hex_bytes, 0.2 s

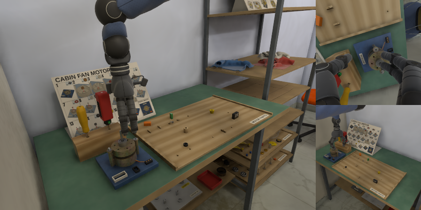R -125 315 587, 1 100 -5, 26 -5 -97, 78, tips 0 -57 177, 15 42 173, -15 45 172. Base. Camera 445, -3 39 92, 100 7 0

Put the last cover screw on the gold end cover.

8E474E84080480077293A8008547DF8007977A6800859891800800800
